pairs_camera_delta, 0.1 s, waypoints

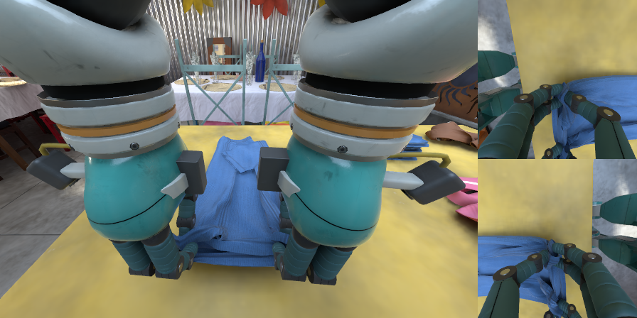R 59 105 183, -2 82 58, -7 57 -82, 0, tips 0 -19 144, 12 -1 145, -12 -2 144. L -68 105 187, 0 82 57, 8 -57 82, 0, tips 0 17 144, 12 1 145, -12 2 144. Base. Head 0 35. Camera 1058, 0 -82 -57

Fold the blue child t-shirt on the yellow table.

R: position x=+0 y=-31 z=-22 rotation rx=-0.4 ry=-0.4 rz=-0.3 thumb thumb_x=+0 thumb_y=+20 thumb_z=-9 index index_x=+0 index_y=-15 index_z=-9 middle middle_x=+0 middle_y=-13 middle_z=-8 | L: position x=+0 y=-30 z=-21 rotation rx=-0.2 ry=-0.4 rz=-0.1 thumb thumb_x=+0 thumb_y=-20 thumb_z=-9 index index_x=+0 index_y=+17 index_z=-10 middle middle_x=+0 middle_y=+14 middle_z=-8 | base forward=+0 left=+0 turn_left=+0.0 | head pan=-0.3 tilt=-0.3
